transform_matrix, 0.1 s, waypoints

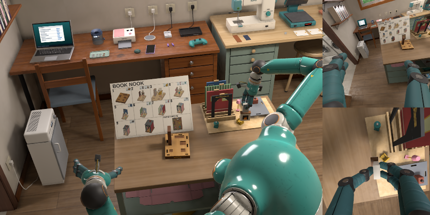R 283 -530 1015, 19 7 -98, 53 -85 4, 9, tips 0 -12 145, 12 13 146, -12 13 146. L 463 361 1271, 62 -66 -43, -78 -56 -26, 126, tips 0 75 145, 12 -74 147, -12 -74 147. Base. Camera -247 941 2152, 47 -65 -59, -83 -55 -7
right matrix: 0.826 0.532 0.185 0.283 0.528 -0.846 0.072 -0.530 0.195 0.038 -0.980 1.015; gripper: 0.009; thumb: 0.000 -0.012 0.145; index: 0.012 0.013 0.146; middle: -0.012 0.013 0.146
left matrix: 0.066 -0.783 0.619 0.463 -0.496 -0.564 -0.660 0.361 0.866 -0.263 -0.426 1.271; gripper: 0.126; thumb: 0.000 0.075 0.145; index: 0.012 -0.074 0.147; middle: -0.012 -0.074 0.147
base: 0.000 0.000 0.000

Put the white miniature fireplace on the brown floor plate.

right matrix: 0.839 0.519 0.166 0.341 0.511 -0.855 0.093 -0.476 0.190 0.007 -0.982 1.014; gripper: 0.000; thumb: 0.000 0.001 0.139; index: 0.012 0.003 0.142; middle: -0.012 0.003 0.142
left matrix: 0.066 -0.783 0.619 0.463 -0.496 -0.564 -0.660 0.360 0.866 -0.263 -0.426 1.271
